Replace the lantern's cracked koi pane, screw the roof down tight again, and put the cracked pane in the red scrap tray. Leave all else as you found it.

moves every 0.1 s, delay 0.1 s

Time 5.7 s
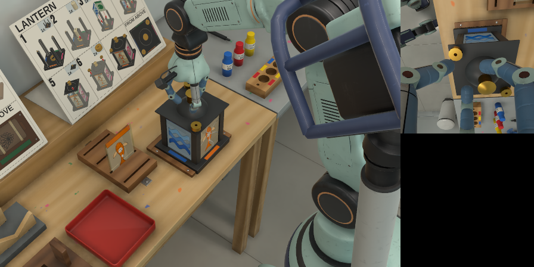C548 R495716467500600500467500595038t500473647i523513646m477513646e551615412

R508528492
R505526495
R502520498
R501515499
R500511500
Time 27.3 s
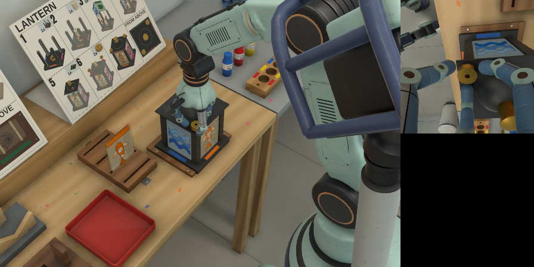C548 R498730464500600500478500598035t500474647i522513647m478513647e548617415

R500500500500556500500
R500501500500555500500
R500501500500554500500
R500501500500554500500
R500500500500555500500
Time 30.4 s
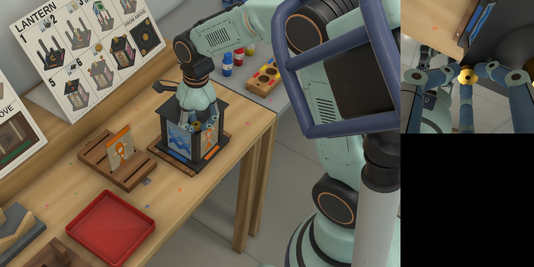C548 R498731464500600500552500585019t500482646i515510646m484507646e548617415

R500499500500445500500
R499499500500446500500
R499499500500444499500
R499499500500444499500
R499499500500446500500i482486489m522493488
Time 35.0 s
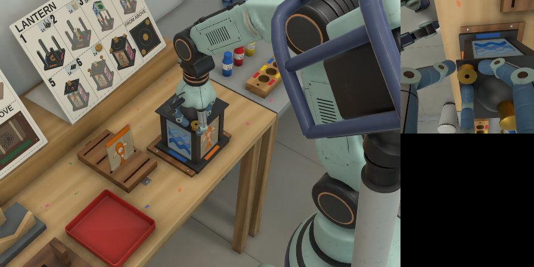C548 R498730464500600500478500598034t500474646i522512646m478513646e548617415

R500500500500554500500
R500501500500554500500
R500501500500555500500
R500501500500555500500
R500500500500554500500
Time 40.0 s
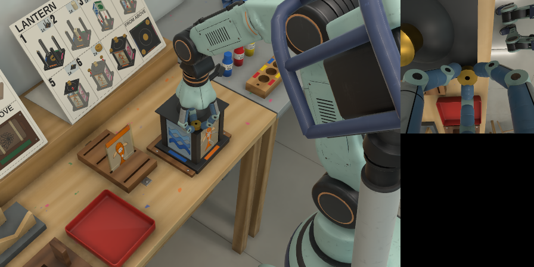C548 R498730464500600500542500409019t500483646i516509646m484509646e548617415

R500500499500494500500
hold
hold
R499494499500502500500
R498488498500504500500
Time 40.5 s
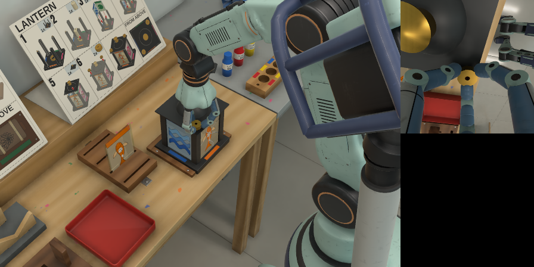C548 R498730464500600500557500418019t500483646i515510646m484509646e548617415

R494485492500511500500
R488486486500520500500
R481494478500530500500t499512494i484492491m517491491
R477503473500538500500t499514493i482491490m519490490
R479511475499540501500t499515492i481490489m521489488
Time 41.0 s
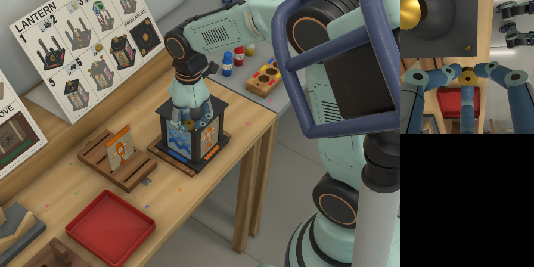C548 R493725458500600500529500404019t500484646i515510646m483510646e550616411

R483517479499540501500t499515493
R489525486500542500500t499515493m520489488
R492532491500547500500
R495536495500548501500
R497537497500548501500t499514493i480491489m520489489
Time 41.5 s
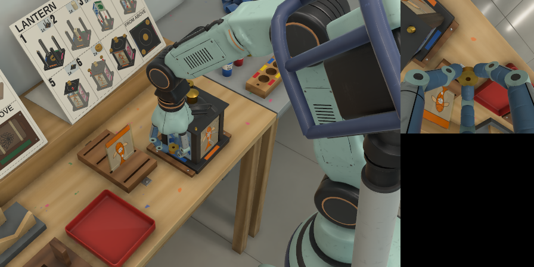C548 R485736447501600500451501413019t500484646i515510646m483510646e542618413

R498539497500549501500
R499540498500547501500
R500541499500543500500
R500539500500535500500
R500530500500522501500
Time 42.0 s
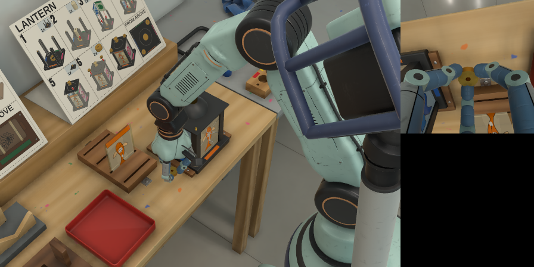C548 R484758446501600500402501483019t500484646i515510646m483510646e529626420

R500520499500511501500
R501514499
R500510500500501500500t499509496i486495494m514492493
R500505500t499509496
Rt499509496m517491491
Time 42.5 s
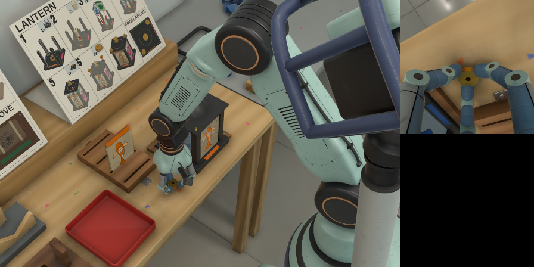C548 R484769446500600500400500505019t500484646i515510646m483510646e522632424

Rt499509496
hold
Rt499507497i490496495m513493493
Rt500502499i496498498m505498498
Rt500499500i501501500m499501500
Rt500497500i503502500m497501500
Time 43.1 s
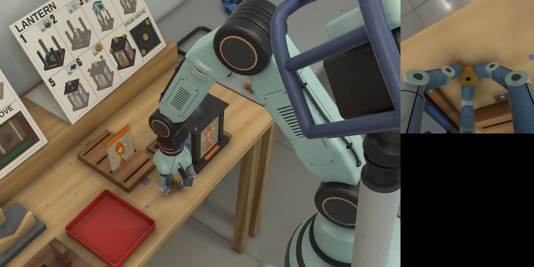C548 R484770446500600500400500505021t500483646i515511647m482511647e522633424

Rt500495500i504503500m496502500
Rt500491500i507503500m494503500
Rt500493500i505501500m497502500
hold
hold
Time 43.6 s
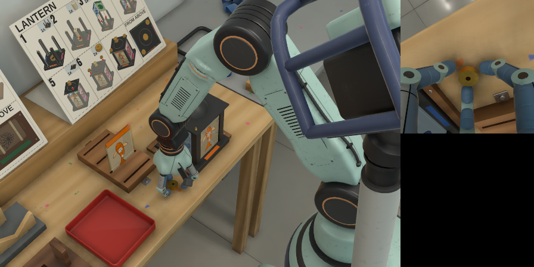C548 R484770446500600500400500505037t500474646i522514647m477514647e522632424

hold
R500499500
R500493500
R500485501500501500500
R500471501500508500500
R500458502500515500500
R501451504500522500500
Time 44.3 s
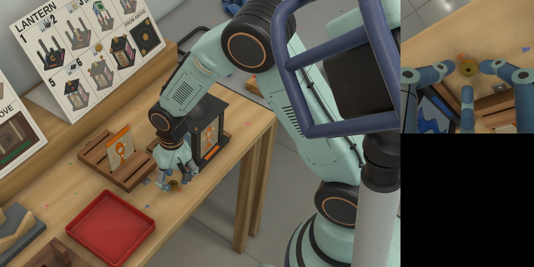C548 R484762446500600500401500510037t500474646i523514647m477514647e527628421

R501448507500527500500
R502448512500532500500
R503449516500535500500
R504451522500537499500
R505454529499539499500
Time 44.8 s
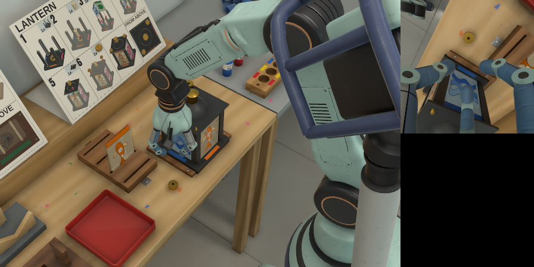C548 R485734451499600500420499559037t500474646i523514647m477514647e543618414

R506463537500540500500
R507471544500540500500
R508481548500539499500
R509489553500538499500
R509497554500535500500
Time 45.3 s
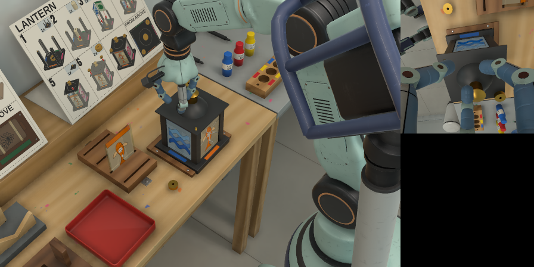C548 R488715472500600500482500598037t500474646i523514647m477514647e545618417

R509504552501531500500
R509512548501527500500
R508517541501522500500
R505518526501514500500
R502516512501507500500
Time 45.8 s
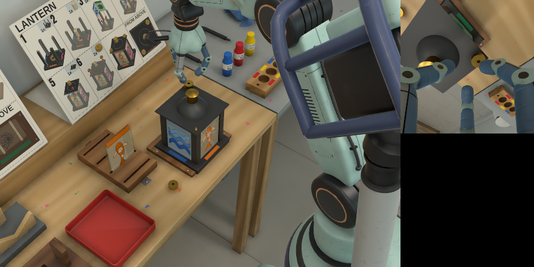C548 R492718499500600499538501593037t500474646i523514647m477514647e540626433

R500509503501503500500
hold
hold
hold
R500506500
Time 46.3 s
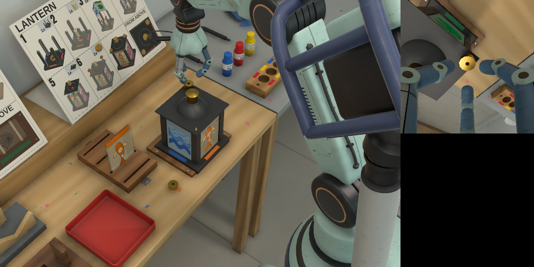C548 R493723502500600500545500590037t500474646i523514647m477514647e538628436

R499513500
R499516500
R499516500
R500513500
R500510500
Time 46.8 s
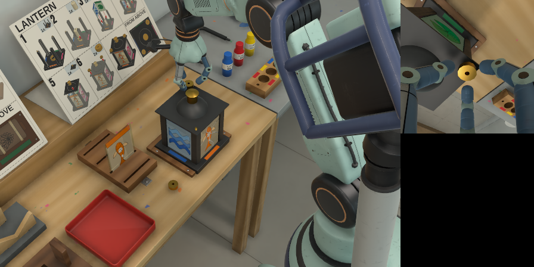C548 R492730502500600500544500590037t500474646i523514647m477514647e537630438

R500505500
hold
R500500500
hold
Rt500504500i496497500m504497500
hold
R500500500500499500500t500504500i496497500m504497500
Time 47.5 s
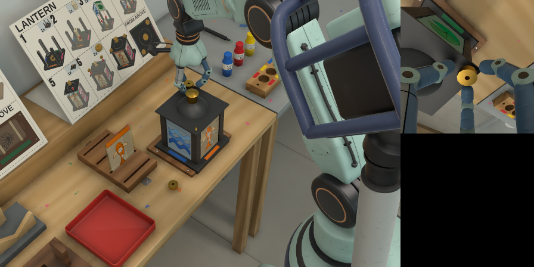C548 R492732502500600500544500590035t500474646i522513647m478513647e537630439

Rt500504500i496497500m505497500
Rt500504500i496497500
R500500500500499500500t500504500i495497500m502499500
R500500500500497500500t500502500i499500499m500500499
R500500500500486500500t500505498i492496496m509495496
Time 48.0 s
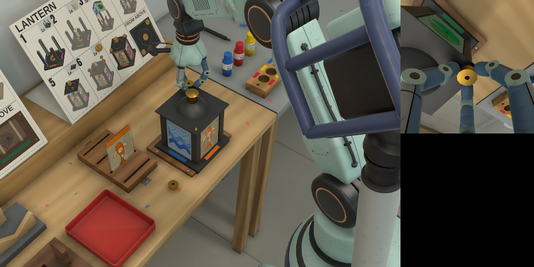C548 R492732502500600500543500590023t500480647i517509647m482510647e537630439

R500500500500472500500t500510495i486492492m516491492
R500500500500458500500t500510495i486491492m517491492
R500500500500448500500i487490492m516493492
R500499500500444500500t500510495i486490492m517493492
R500499500500444500500t500512494i484489490m519492490
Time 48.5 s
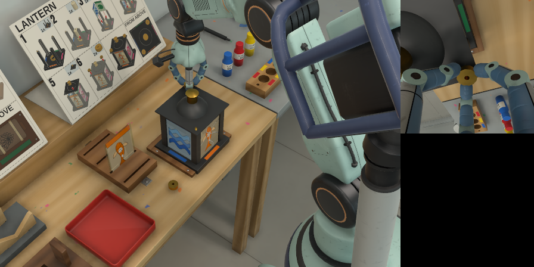C548 R492732502500600500483500599020t500482646i515509646m483508646e537630439

R500499500500443500500t500514493i482488489m520491489
R500499499500443500500i481487488m521490488
R500499500500443500500
R500499500500443500500t500514493
R500499500500443500500
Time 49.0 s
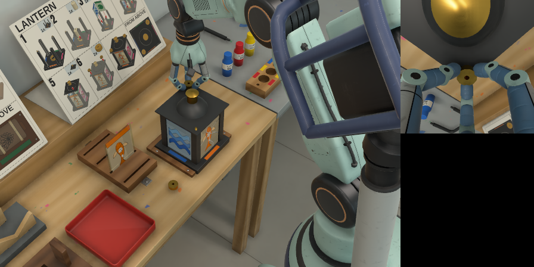C548 R492732502500600500405500531020t500482646i515509646m484509646e537630439

R500499500500444499500
R500499500501443500500
R500499500500443500500
R500499500500443500500
R500499500500442500500
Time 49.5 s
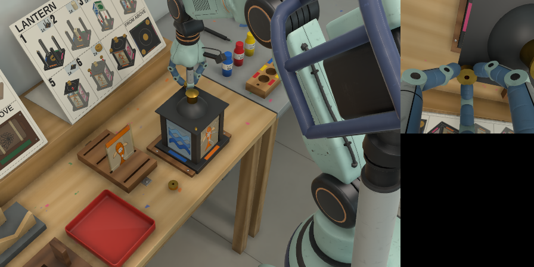C548 R492732502500600500428500431020t500482646i515509646m484509646e537630439

R500499500500442500500
R500499500500444500500
R500499500500452500500
R500499500501465500500
R500499500501479500500
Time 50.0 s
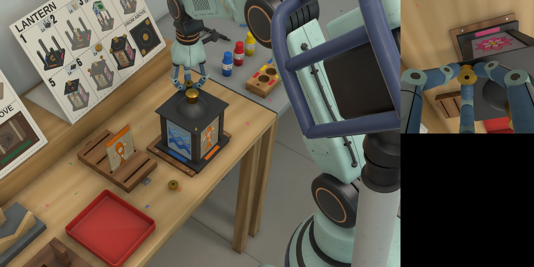C548 R492732502500600499523499403020t500482646i515509646m484509646e536630439

R500499500500493500500t500512494i484489490m517492491
Rt500510495i487490492m514494493
hold
hold
hold
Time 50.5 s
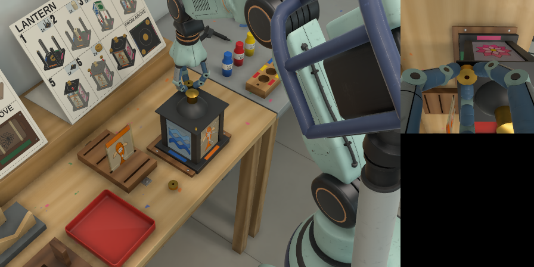C548 R492732502500600500540500408020t500481646i516508646m484509646e537630439

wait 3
Rt500505498i493495497m507497497
Rt500501500i499500500m501500500
R500499500500501500500t500498500i502501500m498501500
R500499500500503500500t500496500i503502500m497502500
R500499500500514500500t500496499i503502499m497502499
R500499500500527500500t500498500
R500500500500540500500t500498500i503502500m497502500
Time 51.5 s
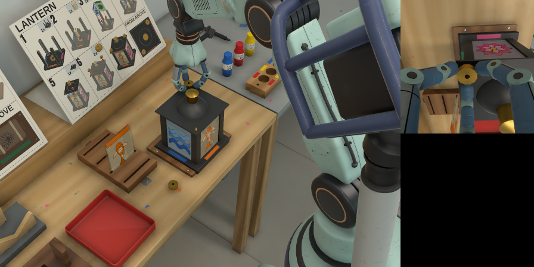C548 R492731502500600500530500405028t500477646i519510646m481511646e537630438

R500500500500549500500
R500500500500553500500
R500499500500554500500
R500499500500554500500
R500499500500555500500t500499500
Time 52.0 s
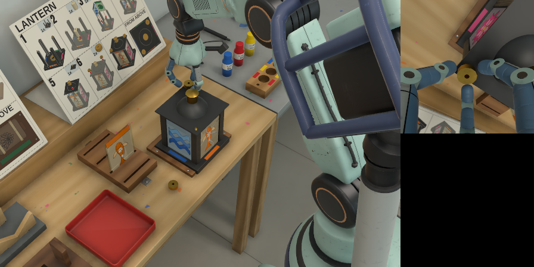C548 R492731502500600500435500424033t500475646i522512646m478513646e537630438

R500500500500554500500
R500500500500554500500
R500500500500555500500
R500500500500556500500
R500500500500555500500
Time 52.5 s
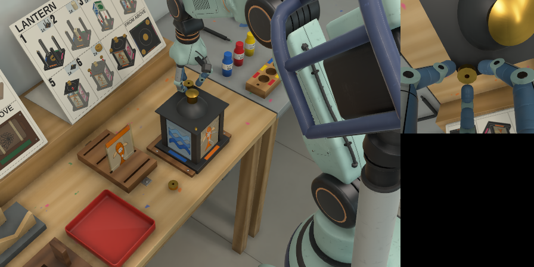C548 R492731502500600500400500507034t500475646i522512646m478513646e537630438

R500500500500555501500
R500500500500554501500
R500500500500554500500
R500500500500555500500
R500500500500555500500
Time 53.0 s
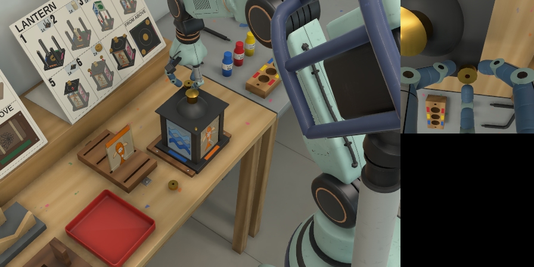C548 R492731502500600500456500590034t500475646i522512646m478513646e537630438

R500500500500555500500
R500500500500554500500
R500500500500554500500
R500500500500555500500
R500501500501554500500
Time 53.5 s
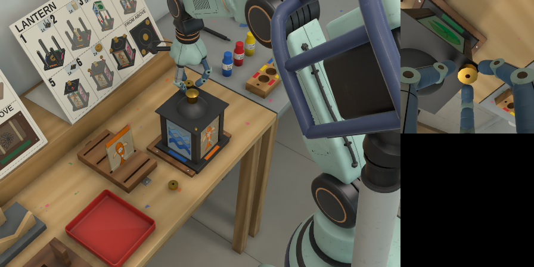C548 R492731502500600500556500583034t500475646i522512646m478513646e537630438

R500501500501555500500
R500500500500555500500
R500500500500555500500
R500501500500556500500
R500501500500554500500
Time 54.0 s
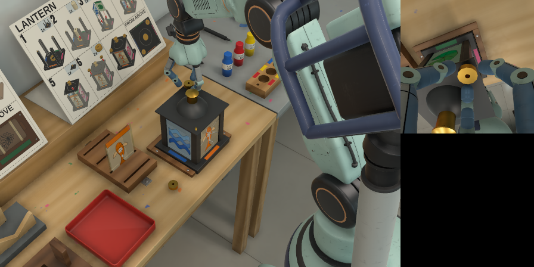C548 R492731502500600500600500494034t500475646i522512646m478513646e537630438

R500501500500545500500
R500500500500535500500
R500500500500519500500
R500500500500507500500
hold
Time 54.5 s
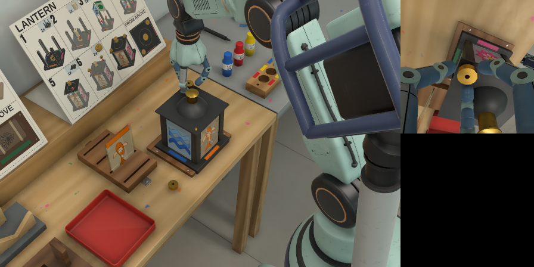C548 R492731502500600500570500428034t500475646i522512646m478513646e537630439

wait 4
R500501500
hold
hold
hold
Rt500503500i496498500m504498500
R500500500500499500500
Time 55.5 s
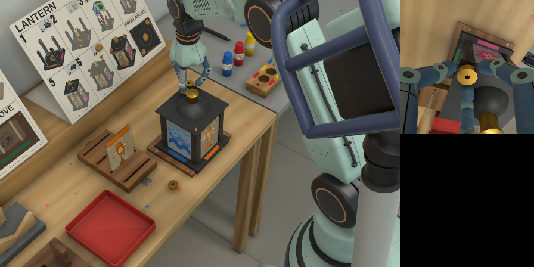C548 R492732502500600500569500428034t500475646i522512646m478513646e537630439

Rt500503500i496498500m504498500
Rt500503500i496498500m504498500
Rt500503501i496498500m504498500
R500500500500497500500t500503501i500501500m504497500
R500500500500486500500t500499500i499499499m500499500
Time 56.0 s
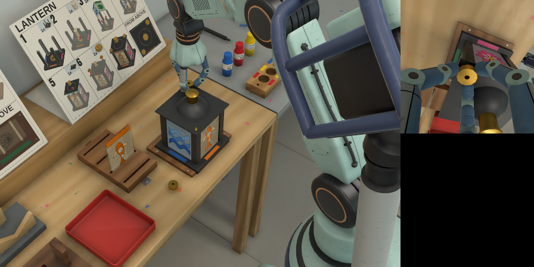C548 R492732502500600500570500429023t500479647i517510647m484510647e537630439

R500500500500473500500t500505497i491494496m508495496
R500500500500460500500t500511494i485491492m514493492
R500500500500450500500t500509496i487492494m513495494
R500499500500447500500t500510496i487491493m515495493
R500499500500446500500t500511495i485489491m517494491
